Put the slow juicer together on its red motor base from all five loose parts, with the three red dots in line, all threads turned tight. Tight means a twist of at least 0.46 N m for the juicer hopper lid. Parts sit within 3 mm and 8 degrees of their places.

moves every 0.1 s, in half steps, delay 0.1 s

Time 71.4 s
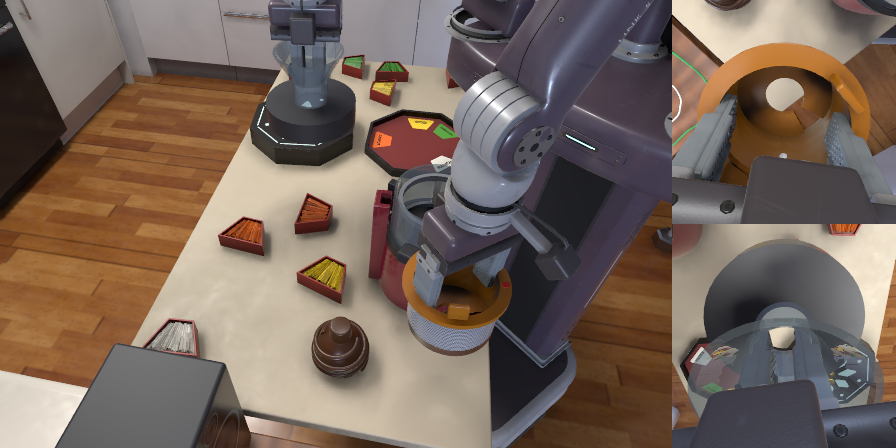C547 R493595410500600500400500509018e537486427 L538619326501600501589499545073e570504340

L503608500
L501606501
L501592501
L504576501
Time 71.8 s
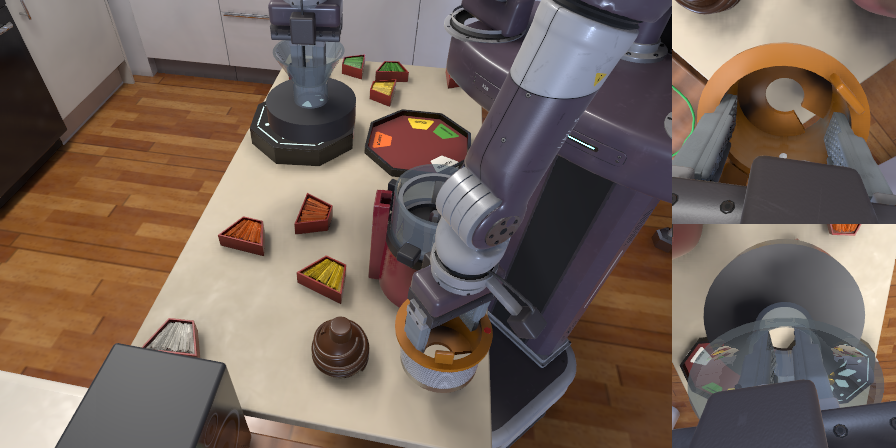C547 R493595410500600500400500509018e537486427 L538639326501600501589499545073e561516336

L504558501
L504540501
L501520501
hold
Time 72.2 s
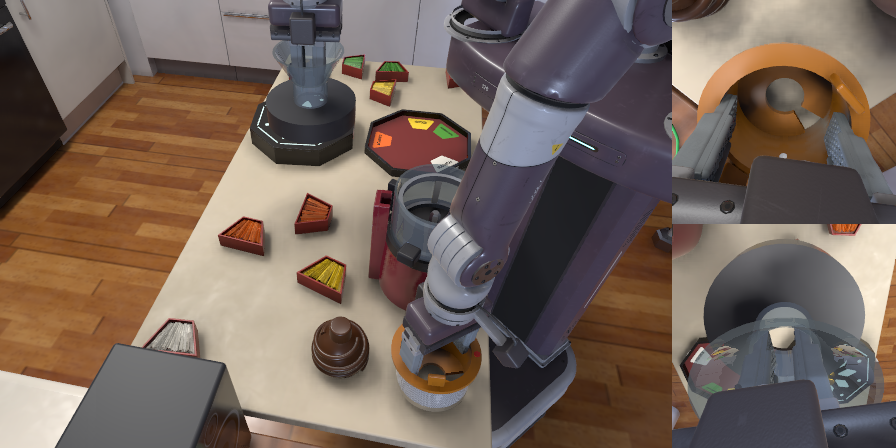C547 R493595410500600500400500509018e537486428 L538652326501600501589499545073e556528334

hold
hold
hold
L500502503504500504500
L500506503507500510500
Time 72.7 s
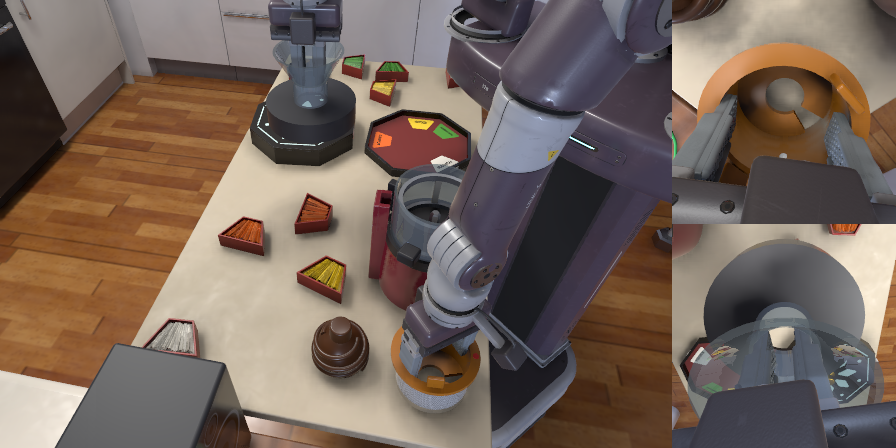C547 R493595410500600500400500509018e537486428 L538653326500600500589499545073e556528334

L500510500507500510500
L501508499504500507500
L501504501
hold
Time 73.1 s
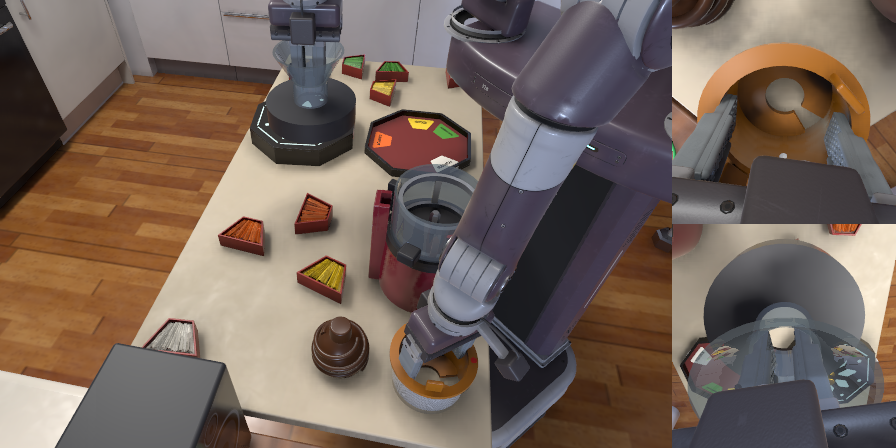C547 R493595410500600500400500509018e537486428 L538655327495600505589503545073e559531333

hold
L501500501501500501490
L503500500501500501490
L503502500500500500490
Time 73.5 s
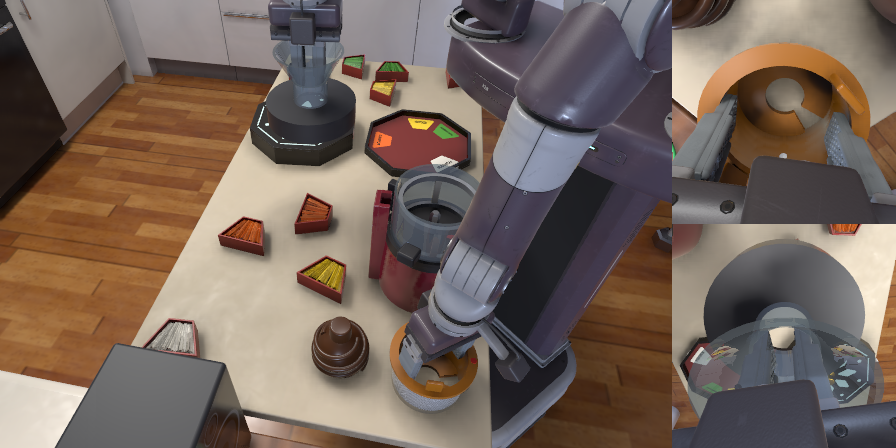C547 R493595410500600500400500509018e537486427 L538655327494600506589503545071e559531333

L501500501499500501495
L501498501
L503496500500500500500
hold
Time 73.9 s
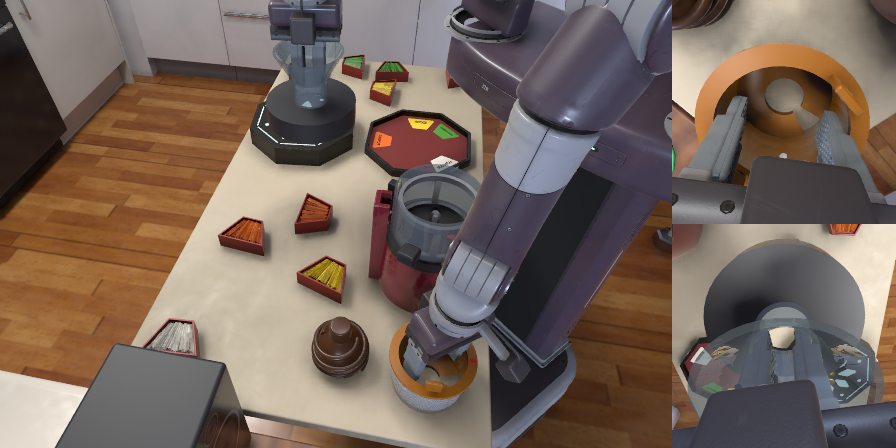C547 R493595410500600500400500509018e537486427 L538656327494600505589503545058e560531333

hold
L501496501
L501480501
L501462501
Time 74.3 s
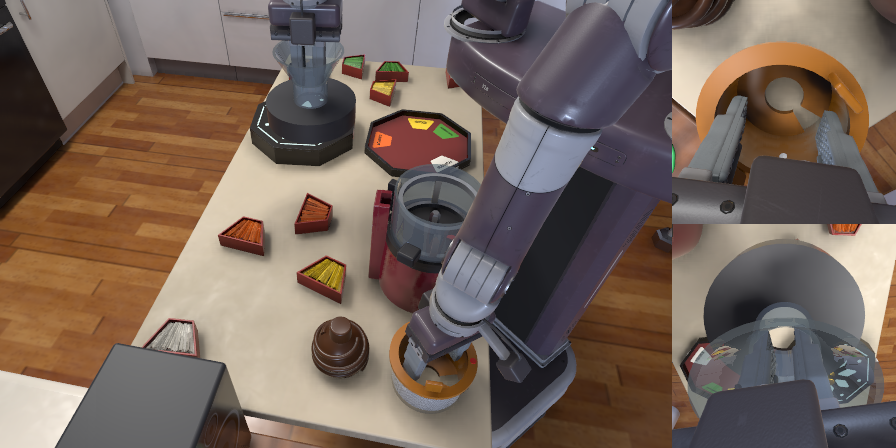C547 R493595410500600500400500509018e537486427 L538655327494600505589503545058e559531333

L503446500
Re500502500 L503438500500498500500e507442504
Re500504500 L501424504500496500500e514432511
L500412514501492499500
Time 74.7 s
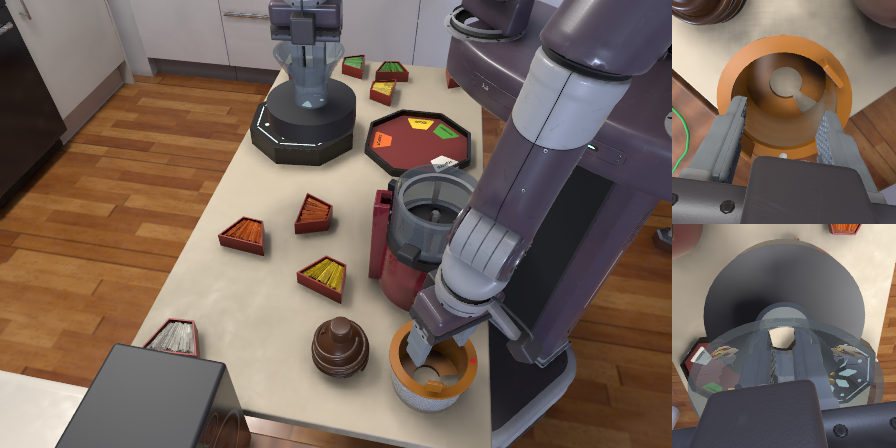C547 R493595410500600500400500509018e537487428 L538643327494600505589503546058e561521334

L500408531501488499500
L499412547501486499486
L498420559501484499500
L495426568501484499500
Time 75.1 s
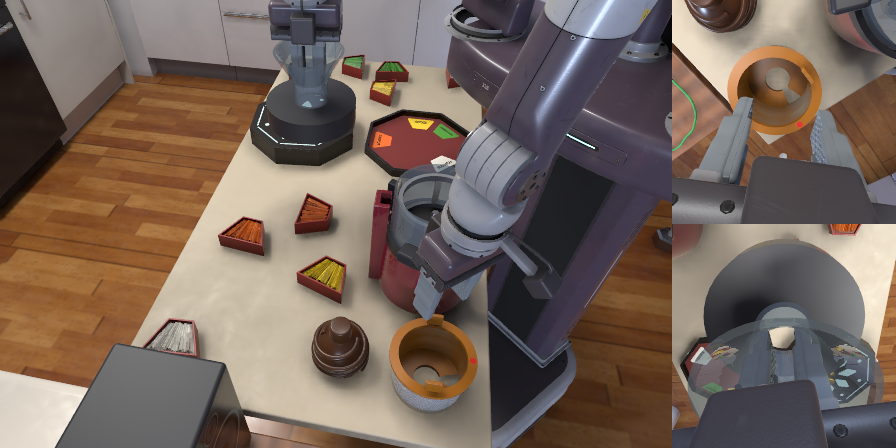C547 R493595410500600501400500509018e537487428 L537622336493600505584503555044e570502344

L495430574503484497500
L495434576503482497500
L496440578501480496500
L496450575500482494500
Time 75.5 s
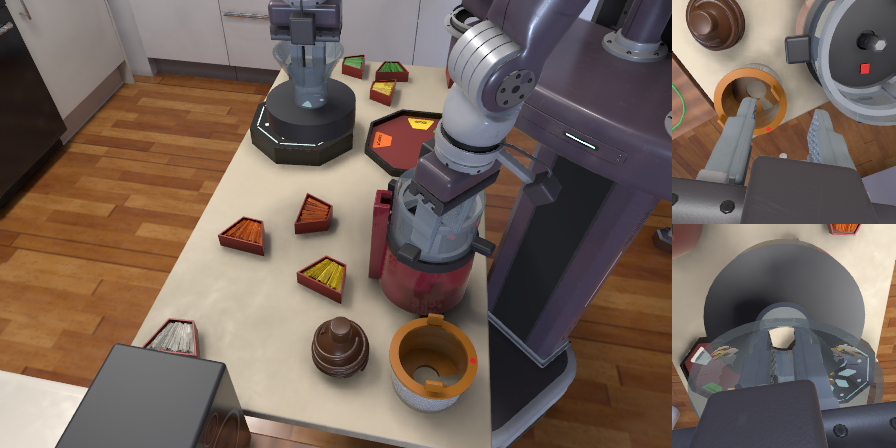C547 R493595410500600501400500509018e537487428 L535609349494600504577502564044e575494353

L499480552497486492500
L500508525494490492500
L502514510496494493500
hold
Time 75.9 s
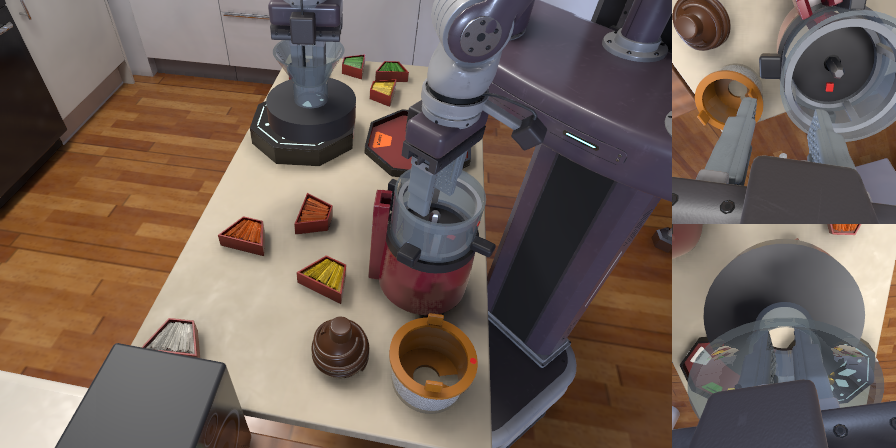C547 R493595410500600500400500509018e537487428 L535607359500600500570500571044e576493360

hold
hold
hold
L503498500
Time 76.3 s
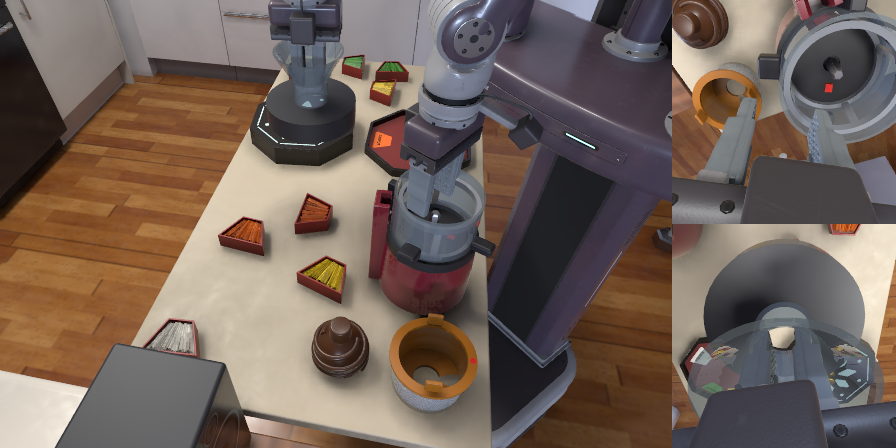C547 R493595410500600500400500509018e537487428 L535607359500600500570500571044e575493360

L497504503
L489518511
L483532517
L487544516
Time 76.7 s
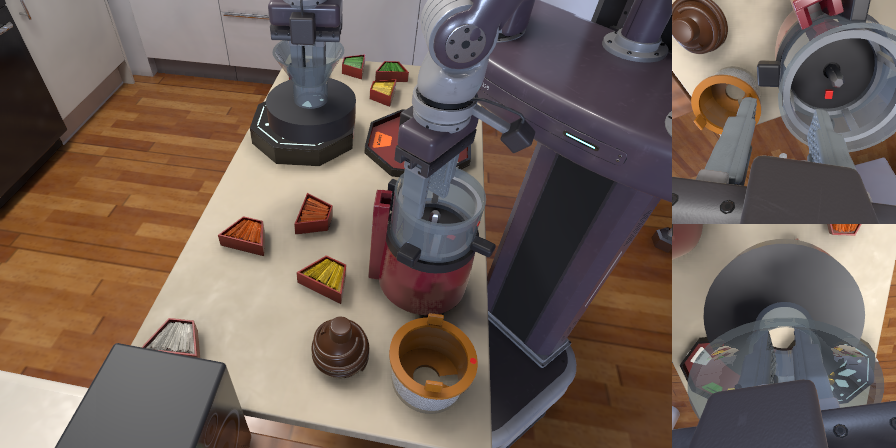C547 R493595410500600500400500509018e537487428 L533610360501600500570500571044e574494361

L494548509
L500546503
L501542501
L503532500
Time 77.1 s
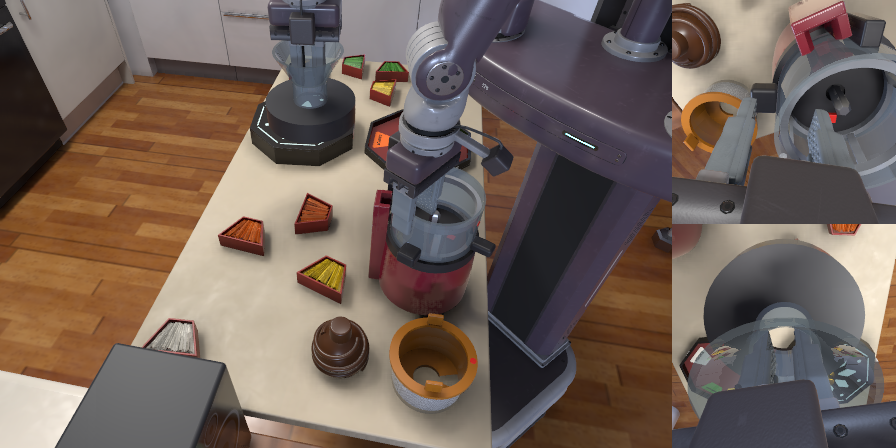C547 R493595410500600500400500509018e537487428 L531620362501600500570499571044e566501362

L503520500500500503460
L503510500501500501460
L503504500500500500465
hold
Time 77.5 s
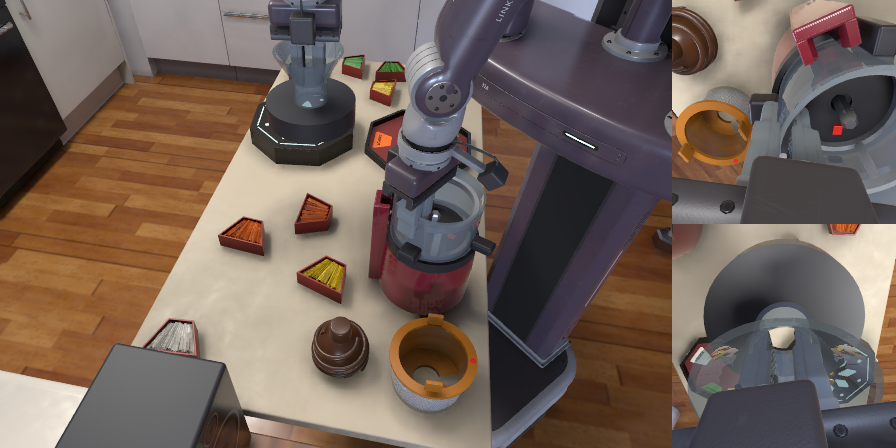C547 R493595410500600500400500509018e537487428 L531624362500600501570499571012e563504362

hold
hold
hold
hold
hold
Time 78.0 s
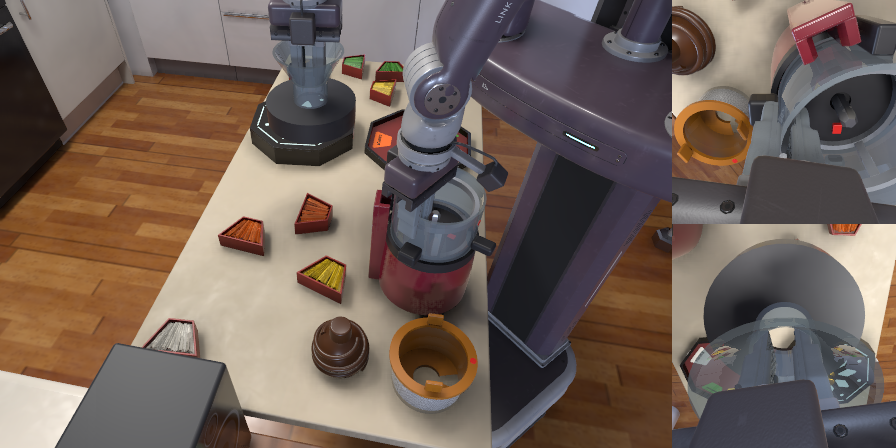C547 R493595410500600500400500509018e537487428 L531624362501600501570498571011e563505362

L501492499
L503480497
L501460499
L500444497
L503440497500496500500
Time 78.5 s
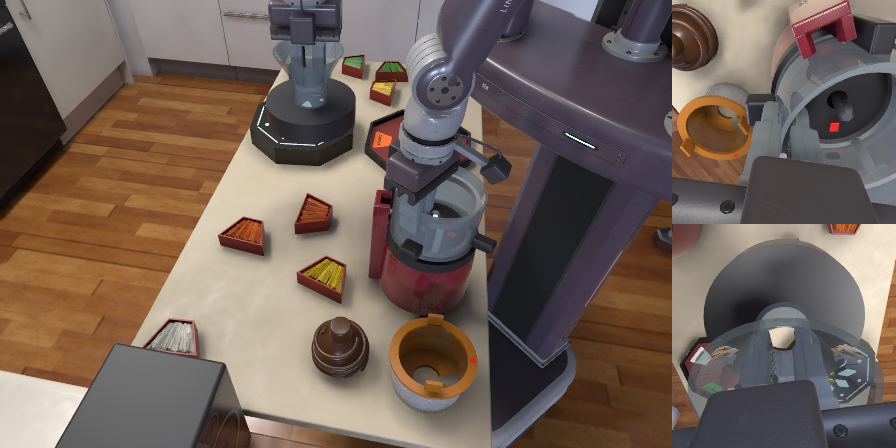C547 R493595410500600500400500509018e537487428 L531620362500600500570500571011e566502362

L507446496500490500500
L511460491501476501500
L513472487501466501500
L517484489501464499500
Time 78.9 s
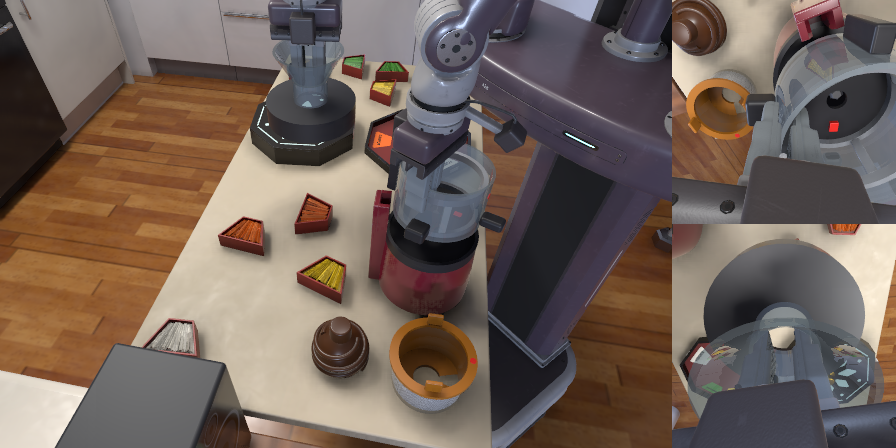C547 R493595410500600500400500509018e537487428 L532610361500600500564500577011e573495362

L518492490500466500500
L518498493500468500500
L517498494501474499500
L511498497501484499500
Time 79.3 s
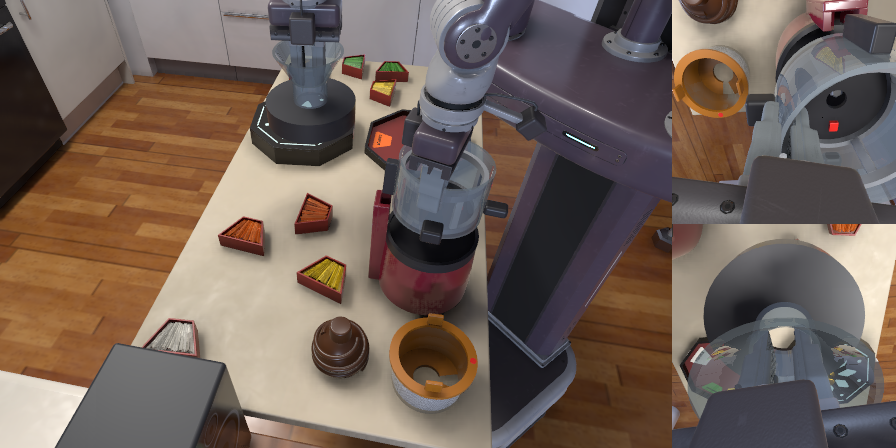C547 R493595410500600500400500509018e537487428 L536608359499600500540500592010e576493360

hold
L503498500
hold
hold
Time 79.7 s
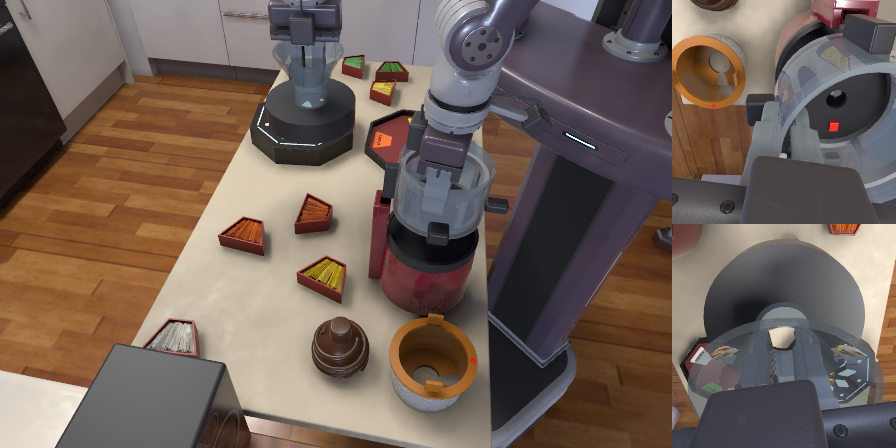C547 R493595410500600500400500509018e537487428 L536609358500600500535500594010e576493360

L503498500504502499500
L501502501508502497500
L501504501508502497500
L501504501508502497500
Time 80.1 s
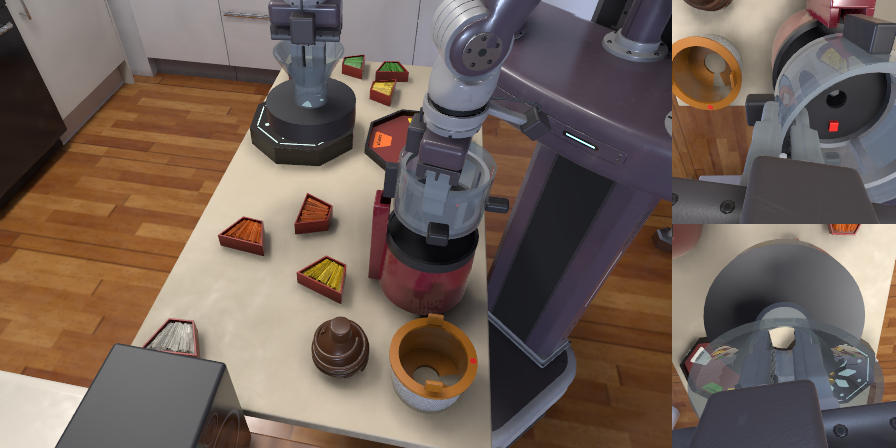C547 R493595410500600500400500509018e537487428 L536609358501600503536496593010e575494359

L504508501
L504516501
L504528501
L503536500
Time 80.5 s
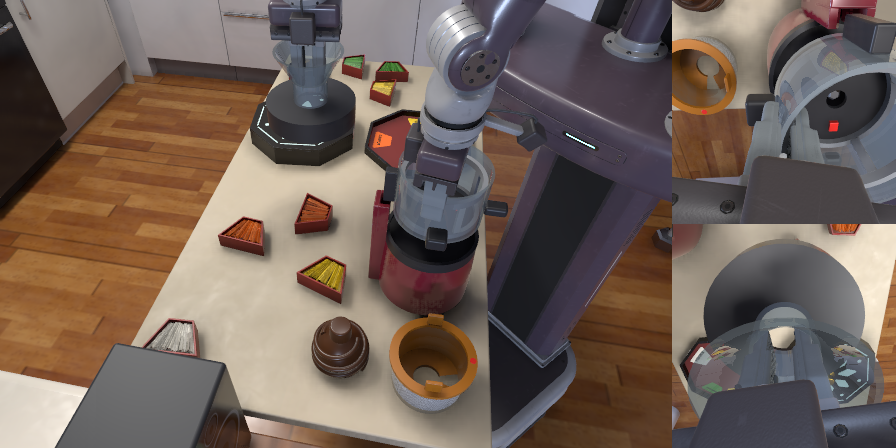C547 R493595410500600500400500509018e537487428 L536614359502600506537494593010e571497358

L500534500
L503526500
L504514501
L503502500
